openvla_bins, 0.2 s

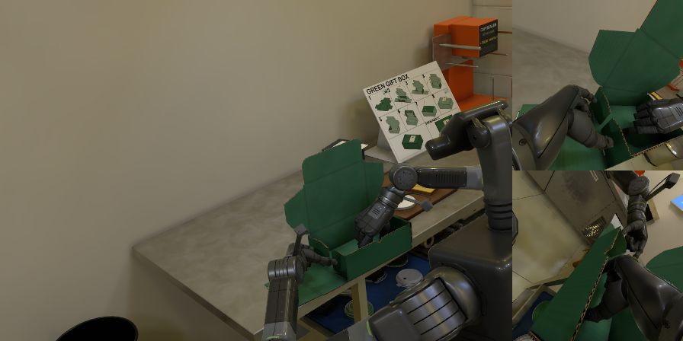R 317 218 1706, -3 82 57, -78 34 -52, 56, tips 11 -1 124, 12 95 125, 6 44 72, -10 41 64, -22 40 59. L 171 224 1633, 80 14 59, 55 25 -80, 54, tips 15 0 125, 15 -95 125, 6 -44 75, -10 -40 67, -21 -39 60. Base. Camera 914, -14 -91 -38

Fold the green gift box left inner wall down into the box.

128 128 128 128 128 128 151 128 128 128 128 128 128 128 128 128 128 128 128 128 128 128 115 133 121 128 128 128 134 128 127 127 128 131 127 128 128 128 128 128 128 128 128 128 128 128 128
